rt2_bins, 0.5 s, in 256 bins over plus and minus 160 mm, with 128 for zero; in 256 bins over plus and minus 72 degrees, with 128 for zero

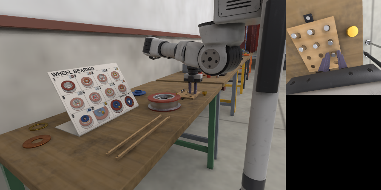R 486 -482 34, 1 -1 -100, -100 0 -1, 23. Base. Camera 127 597 324, 56 -79 -25, -82 -56 -7

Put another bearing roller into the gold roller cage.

0 128 128 128 128 128 128 238 128 128 128
